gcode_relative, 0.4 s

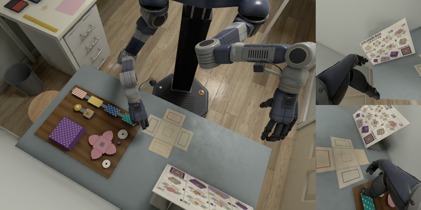R 493 -209 77, 1 1 -100, 89 45 2, 50, tips 15 14 124, 24 79 125, 6 80 125, -10 40 66, -22 39 60. L 556 233 381, 0 0 -100, -100 0 0, 96, tips 15 12 123, 21 -106 124, 4 -106 125, -13 -107 122, -28 -104 102. Base. Camera 854 -92 1020, -43 -5 -90, -14 99 1

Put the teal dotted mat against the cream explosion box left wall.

T1 G91 G1 X-5.3 Y-24.5 Z3.0 A-0.2 B0.2 C-16.0 S50.9
